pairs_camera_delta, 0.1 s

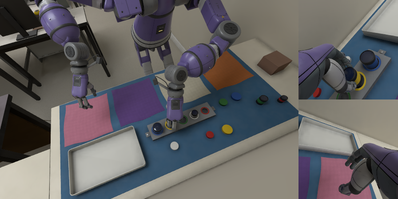R -272 3 662, 9 53 84, -19 84 -51, 50, tips 15 14 125, 24 79 126, 6 79 126, -10 40 66. L 100 95 647, 9 53 84, 3 -85 53, 33, tips 15 -22 124, 23 -70 125, 6 -70 125, -11 -43 56. Base. Camera 674, -9 -53 -84

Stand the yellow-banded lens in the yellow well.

R: position x=+0 y=+0 z=+0 grip=+1 thumb thumb_x=+0 thumb_y=+0 thumb_z=+0 index index_x=+0 index_y=+0 index_z=+0 ring ring_x=+0 ring_y=+0 ring_z=+0 | L: position x=+1 y=+2 z=+3 rotation rx=+0.0 ry=+0.2 rz=+0.4 grip=-15 thumb thumb_x=+1 thumb_y=-17 thumb_z=-4 index index_x=-1 index_y=+9 index_z=-2 middle middle_x=+0 middle_y=+8 middle_z=-2 ring ring_x=+0 ring_y=+0 ring_z=+0 | base forward=+0 left=+0 turn_left=+0.0
